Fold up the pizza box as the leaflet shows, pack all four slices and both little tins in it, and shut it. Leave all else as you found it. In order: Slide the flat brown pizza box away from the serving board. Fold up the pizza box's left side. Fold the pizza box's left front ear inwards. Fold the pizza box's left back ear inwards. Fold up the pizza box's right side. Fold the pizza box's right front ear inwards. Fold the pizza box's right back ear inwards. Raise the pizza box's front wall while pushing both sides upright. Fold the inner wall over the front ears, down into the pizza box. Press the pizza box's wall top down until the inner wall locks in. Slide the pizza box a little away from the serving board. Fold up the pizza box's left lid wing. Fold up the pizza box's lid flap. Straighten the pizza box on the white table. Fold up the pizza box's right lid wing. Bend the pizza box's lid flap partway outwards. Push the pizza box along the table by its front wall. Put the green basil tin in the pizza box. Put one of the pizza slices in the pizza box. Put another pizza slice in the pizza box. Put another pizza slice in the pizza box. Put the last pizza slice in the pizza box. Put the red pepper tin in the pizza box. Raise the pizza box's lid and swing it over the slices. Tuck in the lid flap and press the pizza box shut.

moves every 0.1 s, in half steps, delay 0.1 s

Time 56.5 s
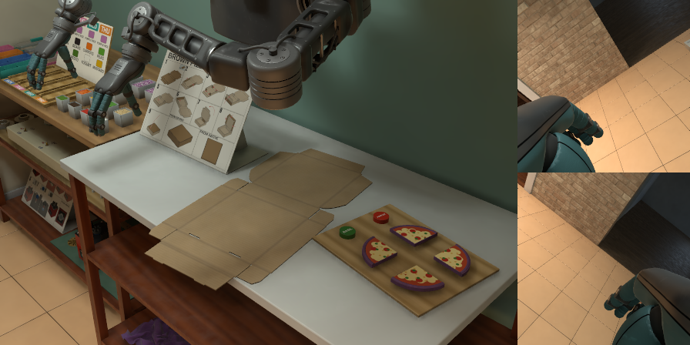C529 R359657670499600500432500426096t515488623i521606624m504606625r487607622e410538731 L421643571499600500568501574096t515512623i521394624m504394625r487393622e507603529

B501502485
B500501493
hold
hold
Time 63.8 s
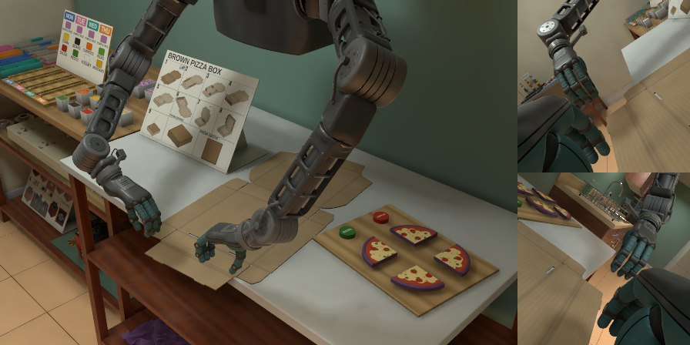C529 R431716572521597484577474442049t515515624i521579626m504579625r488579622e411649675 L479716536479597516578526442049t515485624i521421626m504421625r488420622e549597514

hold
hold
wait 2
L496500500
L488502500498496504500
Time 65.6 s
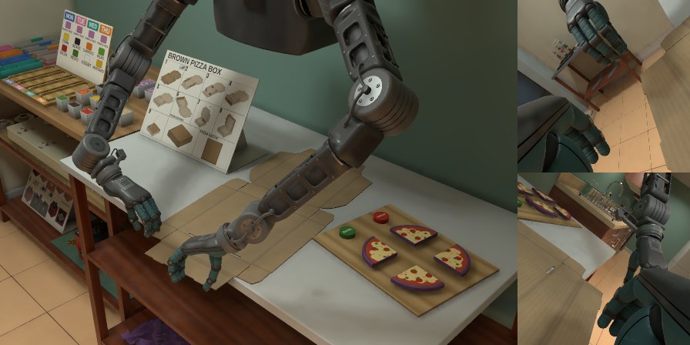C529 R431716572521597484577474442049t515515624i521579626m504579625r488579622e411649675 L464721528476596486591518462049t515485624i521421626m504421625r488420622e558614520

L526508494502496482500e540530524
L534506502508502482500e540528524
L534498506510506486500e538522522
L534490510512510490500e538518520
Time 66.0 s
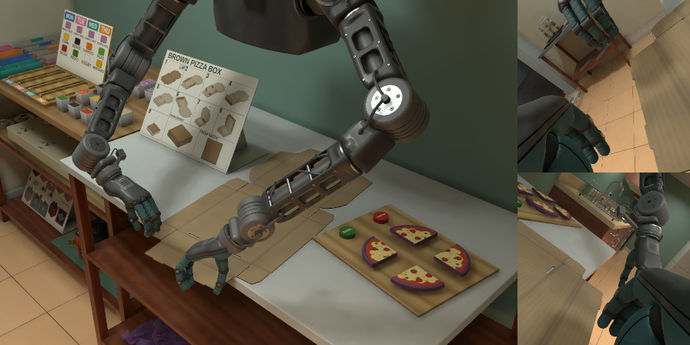C529 R431716572521597484577474442049t515515624i521579626m504579625r488579622e411649675 L470723527489598486593506465049t515485624i521421626m504421625r488420622e566619524

L534484512514514494500e536512520
L532478512516516498500e534510520
L528472512518518502500e532508518
L524468512516518506500e530506516
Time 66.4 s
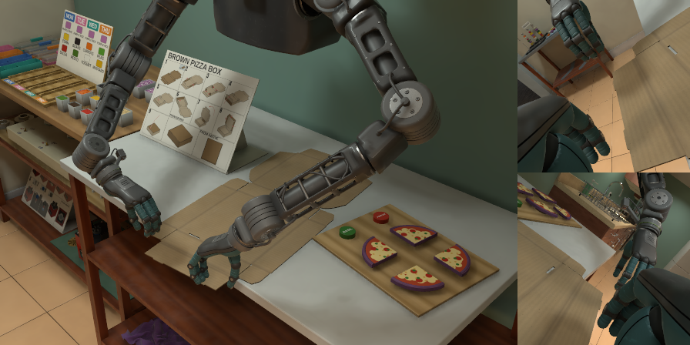C529 R431716572521597484577474442049t515515624i521579626m504579625r488579622e411648675 L477720529493600497590505457049t515485624i521421626m504421625r488420622e574622529

L520464508514516510500e530502516
L518464506512516512500e526500514
L514468504510514514500e520500512
L510472504508510512500e516500510
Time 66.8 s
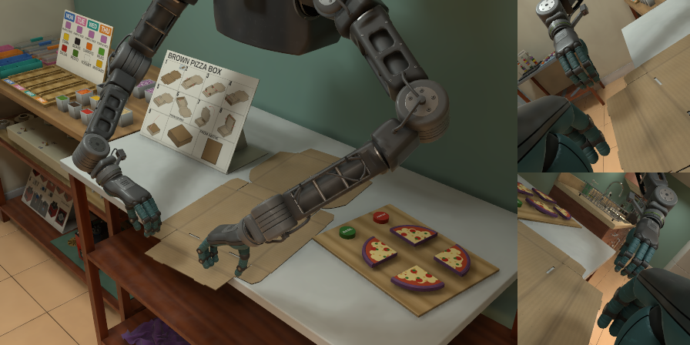C529 R431716572521597484577474442049t515515624i521579626m504579625r488579622e411649675 L482713532487599509583516447049t515485624i521421626m504421625r488420622e580623532

L508476502508508510500
L506482500506506508500
L504490498502504504500
hold
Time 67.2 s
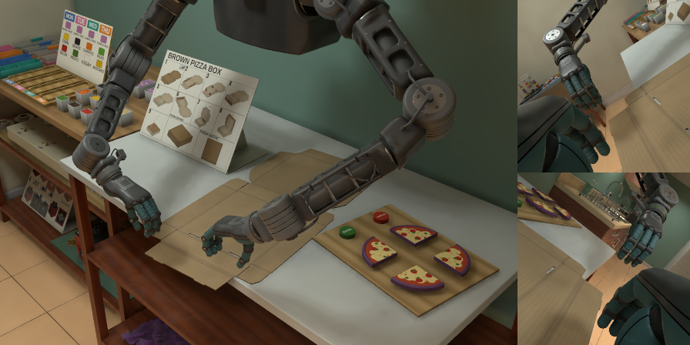C529 R431716572521597484577474442049t515515624i521579626m504579625r488579622e411648675 L483707533480597515578525443049t515485624i521421626m504421625r488420622e583622533

hold
hold
L488536512
R500506500 L474572524500500502500
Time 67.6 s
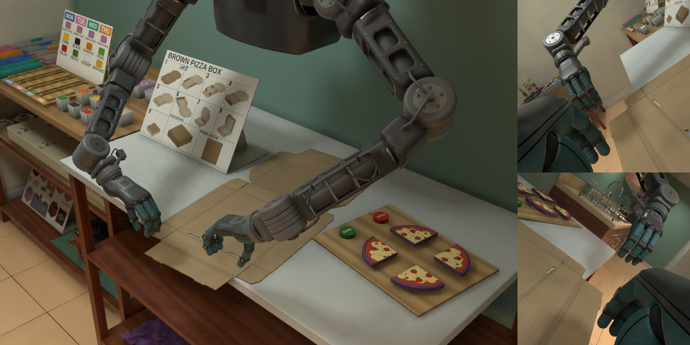C529 R431716572521597484577474442049t515515624i521579626m504579625r488579622e411648675 L483708533480597515577525442049t515485624i521421626m504421625r488420622e583622533

R504538508 L466588534502502502500
R510570512500502500500 L470582528500502500500
R514574508 L480568518
R512556498 L488552512
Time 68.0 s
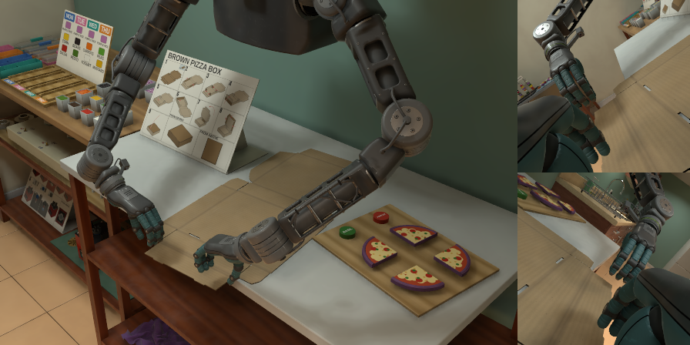C529 R432726574521597484577474441049t515515624i521579626m504579625r488579622e414650674 L477725539479596516576526441049t515485624i521421626m504421625r488420622e574635538

R512532490 L486530510
R518514484 L482512514
R520504482 L478504516
R518500482 L476500516
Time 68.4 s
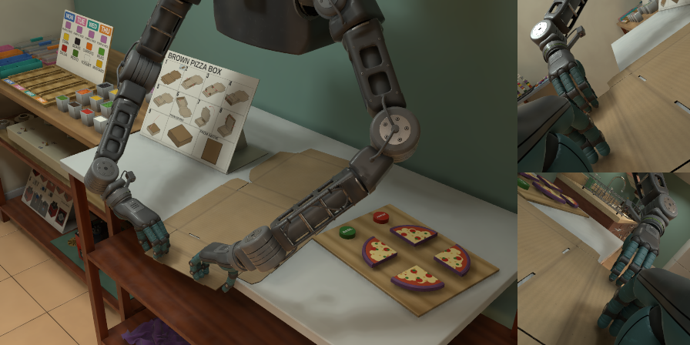C529 R436732572521597484577474441049t515515624i521579626m504579625r488579622e418652670 L474731541479597516577526441049t515485624i521421626m504421625r488420622e569640541

R502498488500502500500 L470498506500502500500
R482498492500504500500t500503500 L462498498500506502500t500497500e464506492
R464498494500508500500t500507500 L448498490500508502500t500493500i500502500m500501500r500506500
R454498492500510500500t501508500 L440498484500508500500t500487499i500505499m500503499
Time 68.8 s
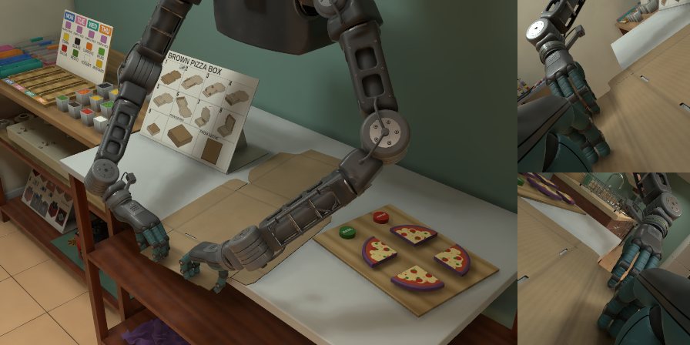C529 R434732570520597484575474440055t515509624i521579626m504579625r488579622e419653667 L467731542480597516575526439055t515491624i521421626m504421625r488420622e564641540

R446498490500510498500t501509500 L432498484500510500500t501481498i500508499m500504499
R444498488500510498500t501510500 L428498484500510500500t501480498i500507499m500504499
R446498488498510500500t500511499 L428498484500510500500t501484499i500504500
R452498490498510500500t500509500i500496500m500498500r500494500e486488486 L434498486500510500500t500489499i500501500m500501500
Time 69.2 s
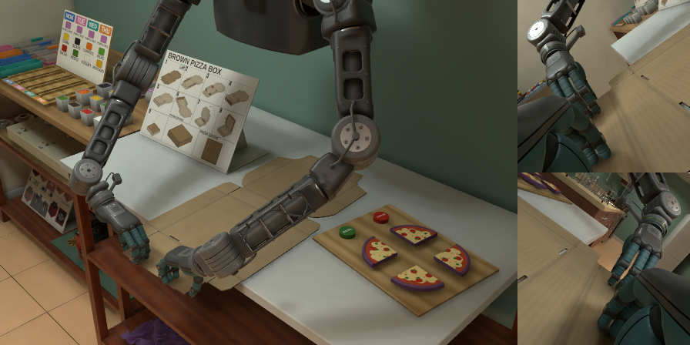C529 R422732568519597483570474434055t515509625i521579626m504579625r488579622e417651665 L454731537481597518571526434047t515487624i521426625m504424624r488426622e549644540

R460498490500508500500t501516499i500492499m500496499 L444498490500508500500t500493499i500499500m500499500
R470496490500506500500t501523497i500489498m500494499 L454498492500506500500t500495500m500498501
R486498492t501521498 L474498496500504500500t500496500i500498500
Rt501517498i500495500r500498500 Lt500496500m500498501
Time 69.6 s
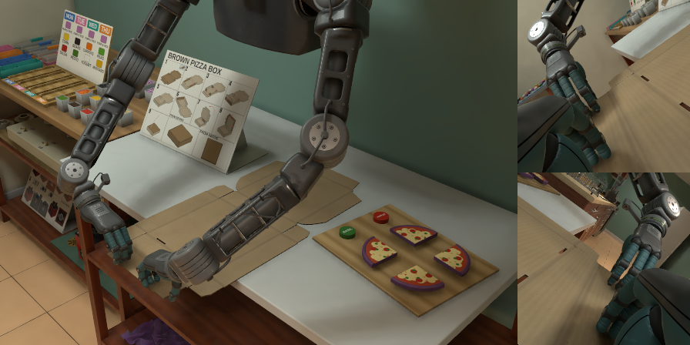C529 R414732567518597482567474430046t515513624i521572625m504576625r488574622e415649663 L444731535482596519567526431050t515489624i521425625m504424625r488426622e534644541

Rt501511499i500499500m500498500 L496498504i500498500
Rt500508499i500501500m500499500 Lt500491500i500500501
R502498500t500506499m500501500 L498498502t500489500i500501500m500501500
R492498512t500505500i500503501m500502501r500502500 L512494488t500495501i500495502m500494501r500493501
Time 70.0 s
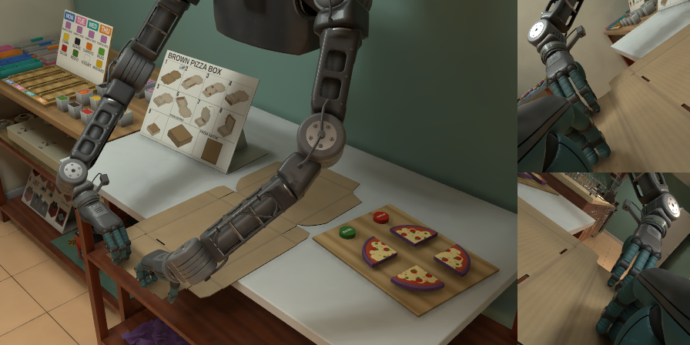C529 R414732567518596481567474430045t515513624i521571624m504574624r488572622e415649662 L444731535482597519567526430054t515492625i521424626m504422625r488426622e532643541

R478500528500500500500t500503500i500506501m500504501r500506500 L524486476t500509501i500485502m500483501r500481502
R462502552494500494500t500499500i500507500m500504500r500508500 L522460482t500519500i500477500m500478501r500473500
R454504572486500486500i500506500m500504500r500507500 L514434504498502498500t500521498i500479498m500480499r500479499e560476466
R456506584480502482500 L522446538496502496500r500487498e572476470
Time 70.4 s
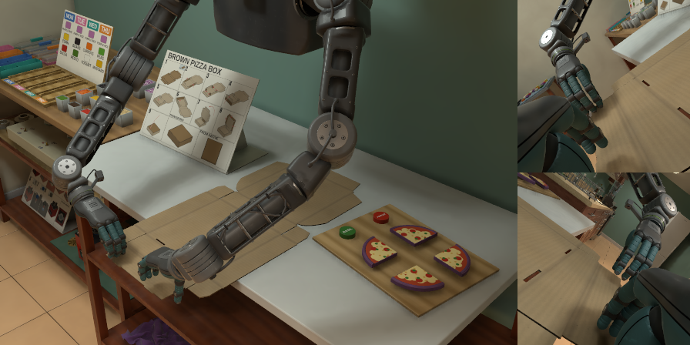C529 R408732574521595478566469431049t515515624i521578625m504579625r488579622e413649667 L447725531482597519567526430084t515503626i521405627m504403627r488403623e537642539

R468504584480500482500t500499500 L536474564494500494500e574484482
R502504576488500488500 L550496584494500492500e572488492
R534502560496500494500 L550502588492500490500
R554500552 L552504588490500490500
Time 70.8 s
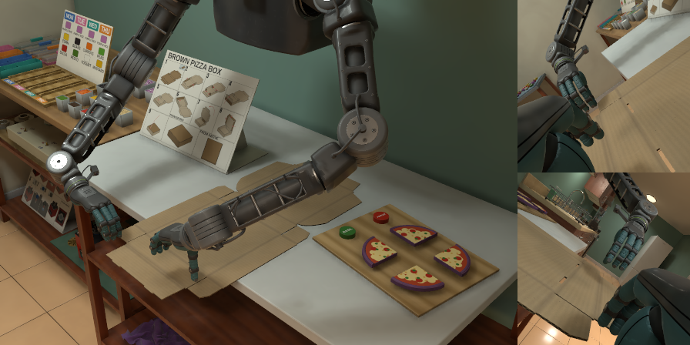C529 R405732591531589467562455435052t515513624i521580625m504580625r488581622e414651678 L455720545487598514568519429096t515511624i521396625m504396625r487395622e552638534

R556500552 L552506590490500492500
R556500554 L550506592492500492500
R554500548e514496566 L550506592492500490500
R534500530 L550504588492500490500
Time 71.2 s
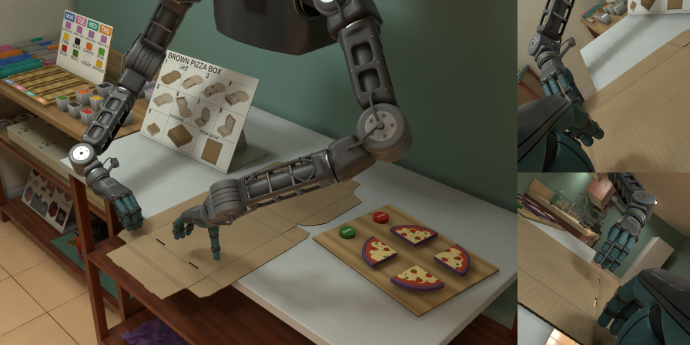C529 R417732602531589468561455435052t515513624i521580625m504580625r488581622e418653695 L466721564494600506569509428096t515511623i521396625m504396625r487395622e563636534

L550508584492500492500
L538528564494500494500
L524546542496502496500
L510548520
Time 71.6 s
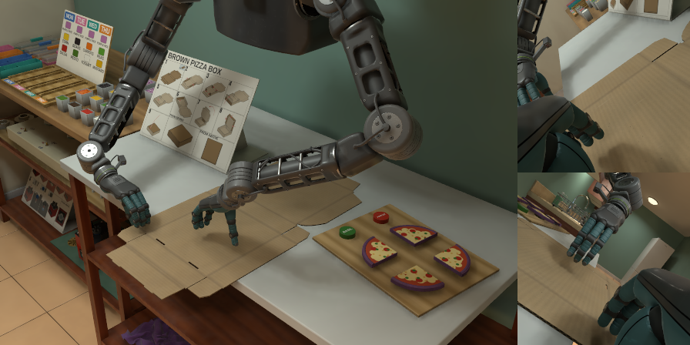C529 R420732604531589468561455435052t515513624i521580625m504580625r488581622e419652700 L476725580499600501569501428096t515511623i521396625m504396625r488395622e567636537

R502500496 L502536504498500500500
R518500480 L500520498
R532498466
R532490468506500506500
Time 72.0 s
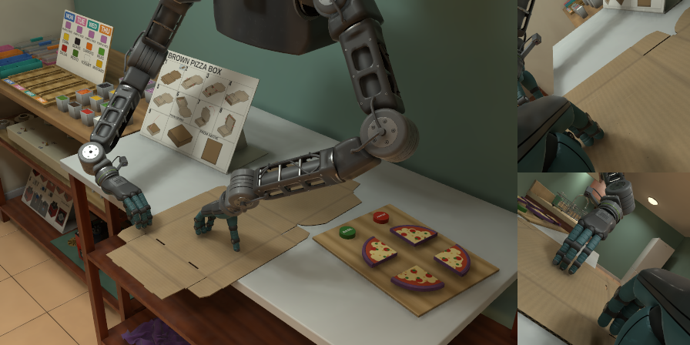C529 R423732602532589468561455435052t515513624i521580625m504580625r488581622e419652699 L476730582498600501569502427096t515511623i521396625m505397624r488395622e566639539

R520480476514500514500 Lt500499500m498499501
R514474484520500520500
R516468482524500522500t500505500 Lm498498502
R520466480524500522500t500508500 L504512498t500498501
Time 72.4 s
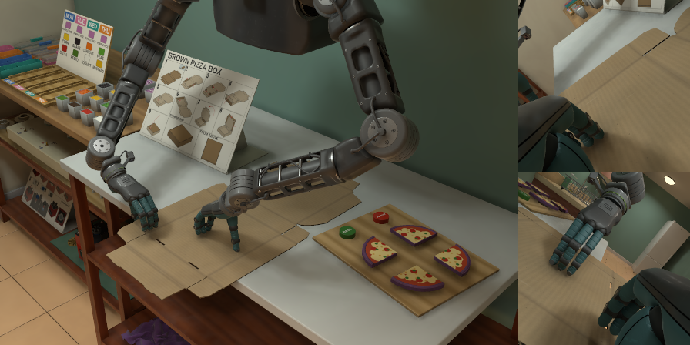C529 R426729598521595478566470431059t515506624i521580625m504580625r488581622e417651699 L476730582497600501569502427096t515512623i521396625m505397624r488395622e566639539

R524468476524500524500t501511500 Lm498497502
R532472470524500524500t501513500 L504512498498500494500t500497501
R538474464522500520500t501515500 Lm498495501
R544480454512500510500t502517500 L504514498
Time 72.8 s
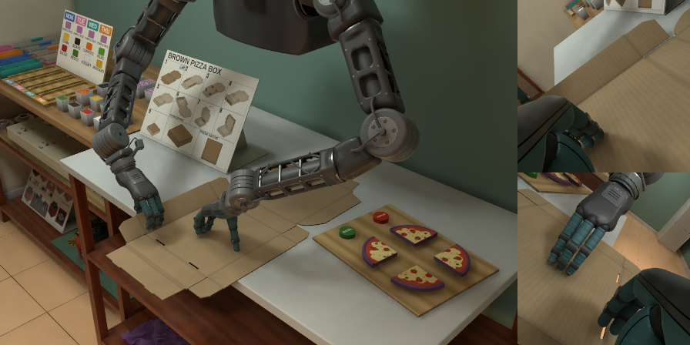C529 R430724594504600496569494428060t514505624i521580625m504580625r488581622e410647696 L476730582498600502569503427096t515511623i521396625m504398626r488395622e567639539

R550490450502500500500t502518499 Lm498494500
R544504458492500492500t502517499
R530510472488500490500e512510484 Lm498494500
R498506508500500498500t501514499 Lt500498500
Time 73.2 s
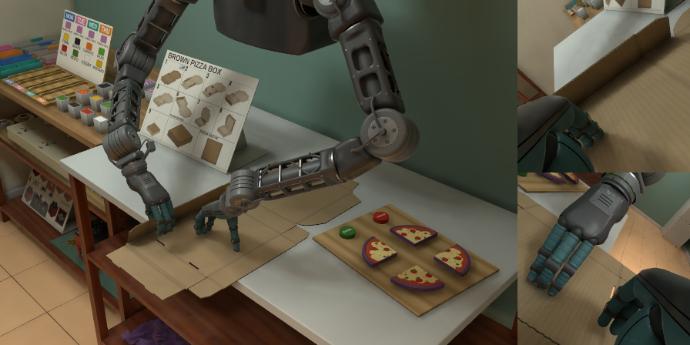C529 R438722585504600496569494428052t515513624i521580625m504580625r488581622e412650688 L476730581498600502569503427096t515510624i521396625m504397625r488395622e567639539

R468496538510500508500 Lm499494500
R470494536510500510500
R488498516t501504500 Lt500499500
R500500504t501501500
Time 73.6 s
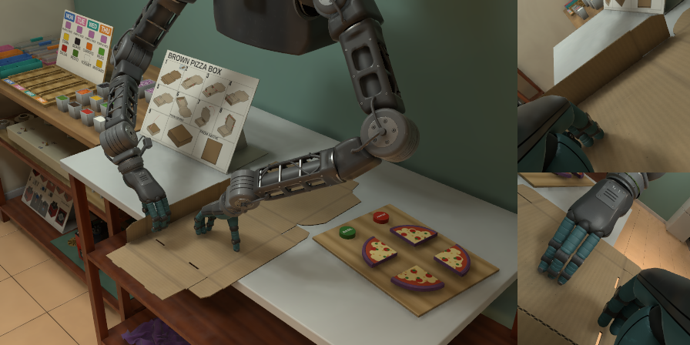C529 R434722590500600500569500428044t515522624i521580625m504580625r488581622e410648690 L476730581498600501569503427096t515510623i521396625m504397625r488395622e567639539

Rt502500500 Lm499494501
Rt502499500 Lt500497500
Rt502498500
Rt501498500 Lm498494500
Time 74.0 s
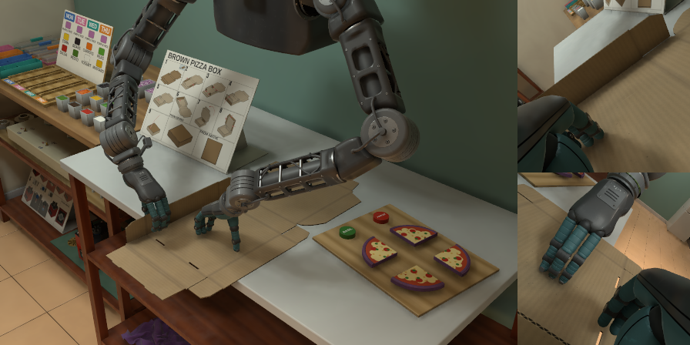C529 R434722590500600500569500428047t515518624i521580625m504580625r488581622e409648691 L476730581498600501569503427096t515509623i521396625m504396626r488395622e567639539

Rt501498500 Lt500497501m498494500
R500500502t501499500
Rt501499500 Lt501497501
hold
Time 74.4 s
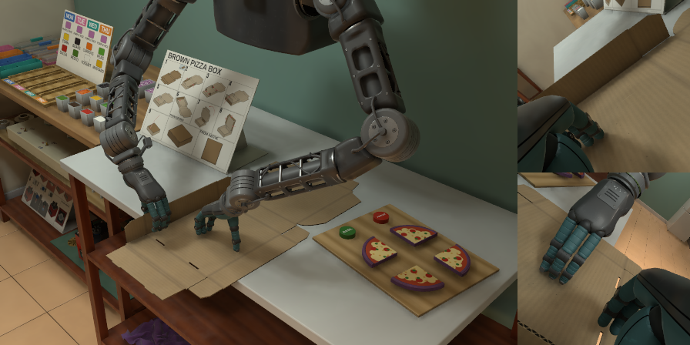C529 R434722590500600500569500428052t515514624i521580625m504580625r488581622e409648690 L476730581498600501569503427096t515508623i521396625m504396626r488395622e567639539

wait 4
Rt501502500
hold
Rt501503501
hold
Lm498494499
hold
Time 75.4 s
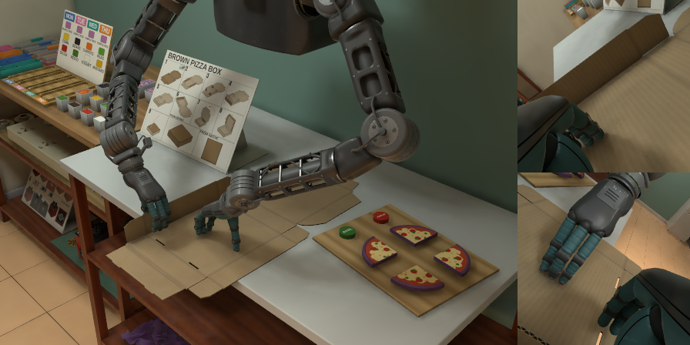C529 R434722590500600500569500428053t515512625i521580625m504580625r488581622e409648690 L476730581498600501569503427096t515508623i521396625m504396625r488395622e567639539

hold
Rt500503499
R494504496i500499500r500494500 Lm499497501
R474510480t500507499i500496500m500498500
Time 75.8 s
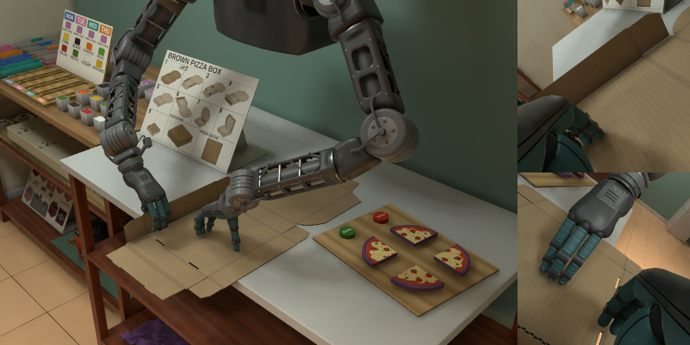C529 R434722590500600500569500428053t515513625i521580625m504580625r488581622e409648690 L476730581498600501569502427096t515508623i521396625m503393624r488395622e566639539

R458516464t500513498i500492499m500496499 Lm499498501
R450518456t500515498i500492499m500496499 Lt501498501
R464514456500498500500t499499500i500502500m500500501r500504500 Lt501498500m499499501
R494504456t498494501m500502501
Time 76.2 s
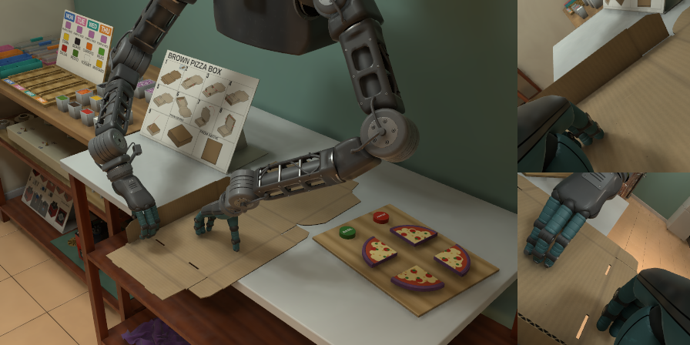C529 R426725583500600500569500427040t516520624i521573625m504577624r488575622e409648683 L476730581498600501569502427096t515508623i521396625m503394625r488395622e566639539

R528498464t498491501
R550494478 Lt501497501m499499501
R560492498i500501500 Lm500500501
R558490522t500501500
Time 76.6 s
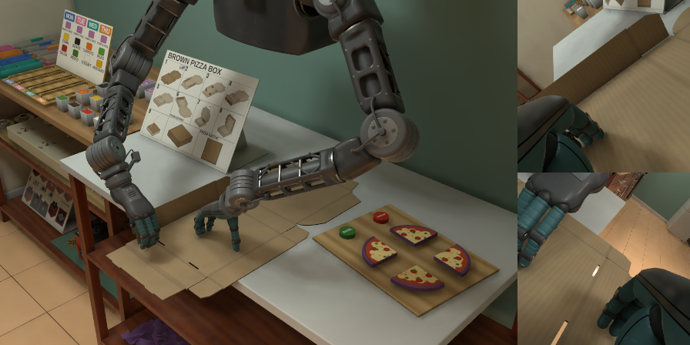C529 R430725576500600500570500428052t514512625i521578625m504579626r488579622e412649676 L476730581498600501569502427096t516508623i521396625m503394625r488395622e566639539

R548490542t501502500 Lt500497501m500500501
R534496558t502503500 Lm500501501
R518502562t502503500
R502508560
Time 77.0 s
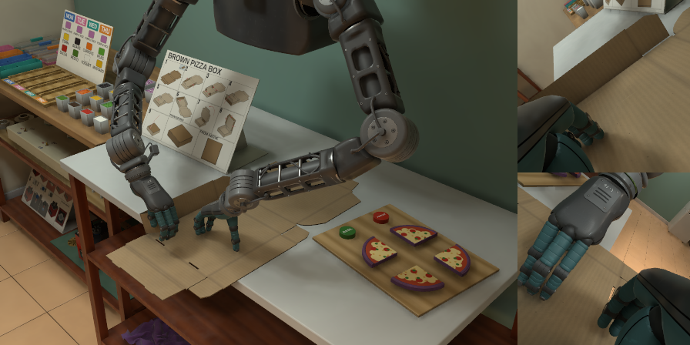C529 R440723583500600500570500428051t514513624i521579625m504579626r488580622e412650684 L476730581498600501569502427096t516508624i521396625m504394625r488395622e566639539

R500506540t502501500 Lt500498500m499501501
R520490498 Lm500502501
R538468466
R530440468 Lt500497500m500501501
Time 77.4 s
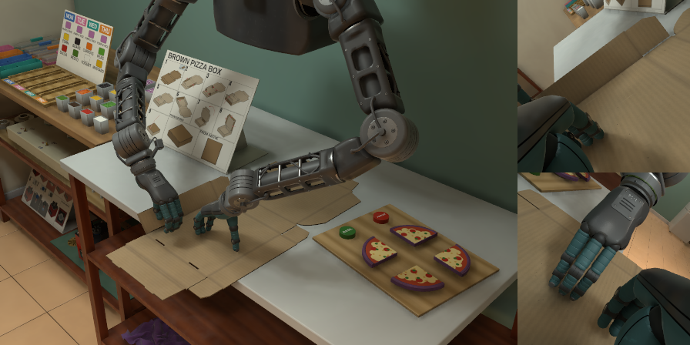C529 R442723590500600500570500428048t515515624i521579625m504579626r488580622e412650690 L475730582498600501569502427096t516509623i521396625m504395625r488395622e566639539

R512430500 Lt499498500
R508448546t500499500 Lm500503501
R514478584
R522496604t499500500
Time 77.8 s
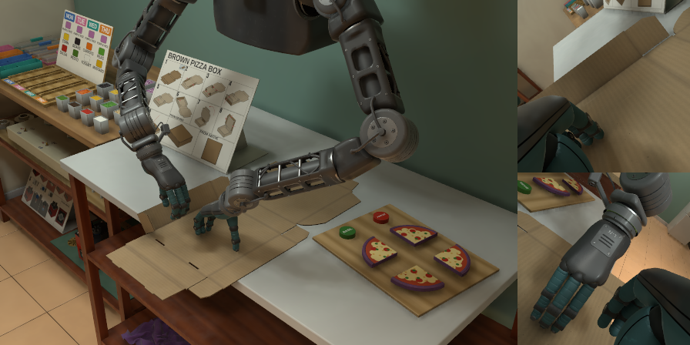C529 R447711589500600500570500428049t516515624i521579625m504579626r488580622e411648691 L476730581498600501569502427096t516508623i521396625m504394625r488395622e566639539

R522500608 Lm500503502
R524502608
R526506606
R534516600
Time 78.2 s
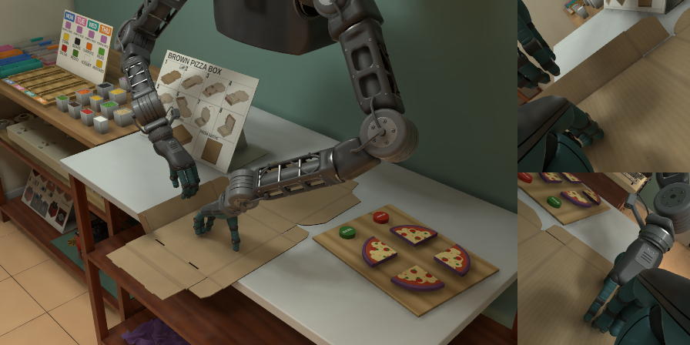C529 R451710612500600500569500428049t515515624i521579625m504579626r488580622e409641711 L476730581498600501569502428096t515509623i521396625m504395625r488395622e566639539

R544526590 Lm500503501
R556540578
R564550568
R568554560
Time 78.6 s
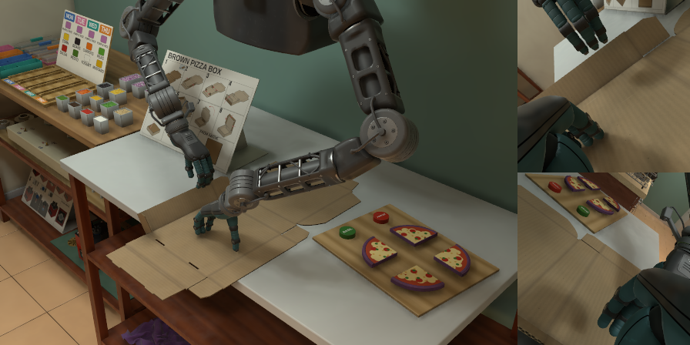C529 R460715631500600500570500428049t515515624i521579625m504579626r488580622e412635724 L475730582498600501569503428096t515509623i521396625m504395625r488395622e566639539

R570548546
R570532518
R570516488
R562504466
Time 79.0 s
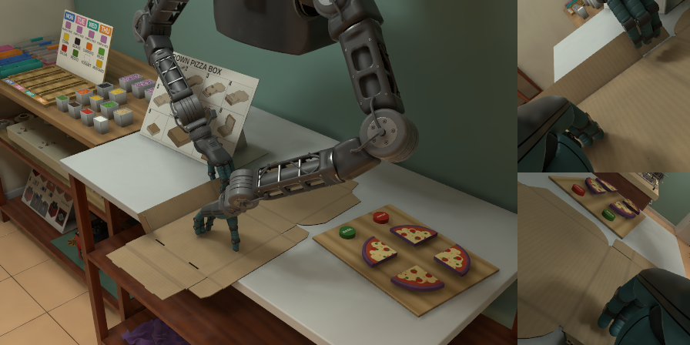C529 R475725640500600500570500428049t515515624i521579625m504579626r488580622e421639728 L475730582498600501569502428096t515509623i521396625m504395625r488395622e566639539

R550496452
R530490442
R508488434t501501500 Lm501503502
R478486438t501502500
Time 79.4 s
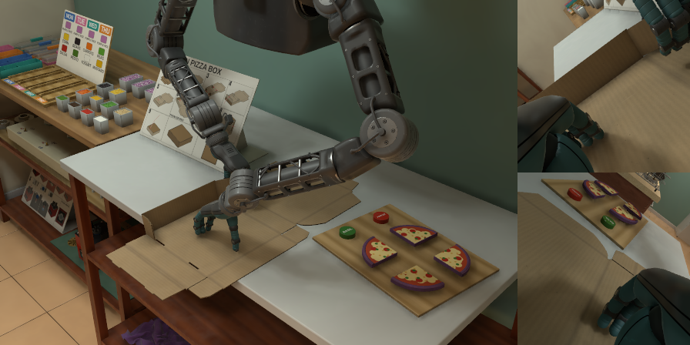C529 R486725631500600500570500428050t515514624i521579625m504579626r488580622e430648723 L475730582498600501569502428096t515509623i521396625m504395625r488395622e566639539

R454490450t500502500
R438496470
R434504490
R440512506t498501500
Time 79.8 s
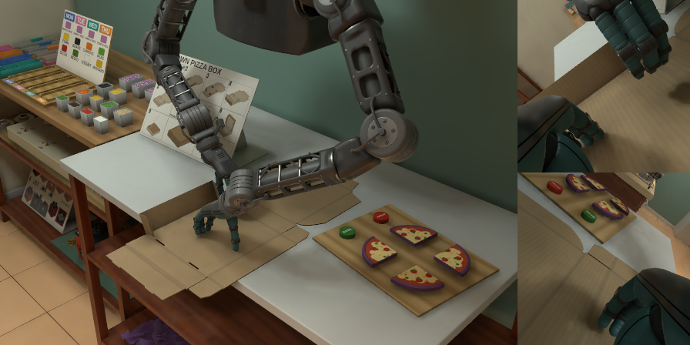C529 R478723620500600500570500428049t516515625i521579625m504579626r488580622e426650715 L475730581498600501569503428096t515508623i521396625m504395625r488395622e566639539

R458512508
R496496488t498499500 Lm500504501
R528480470
R542470464
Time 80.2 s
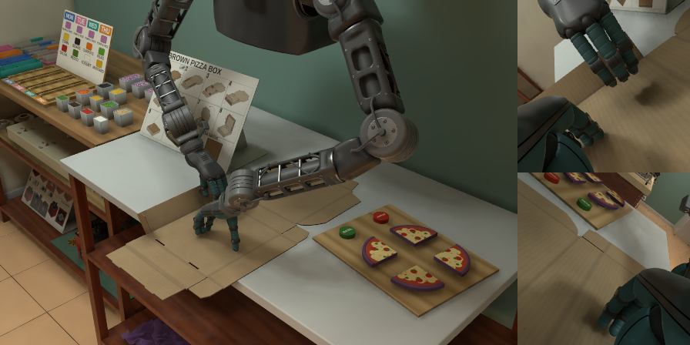C529 R470724620500600500570500428047t515517624i521579625m504579626r488580622e421648714 L475730582498600501569503428096t515509623i521396625m504396625r488395622e566639539

R534460474
R516442490t500499500
R502436502
R498460506
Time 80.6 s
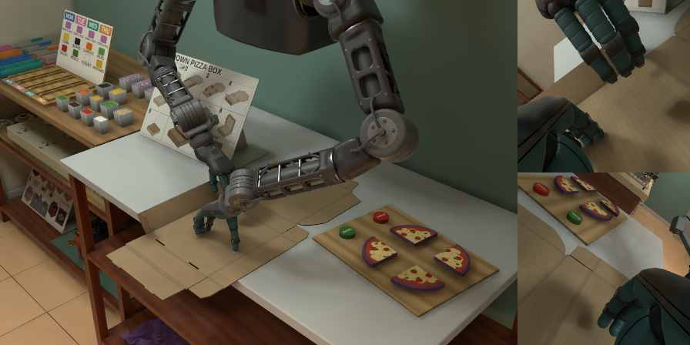C529 R476715614500600500570500428048t514515624i521579625m504579626r488580622e424651711 L475730582498600501569502428096t515508623i521396625m504395625r488395622e566639539

R500488504
hold
hold
hold
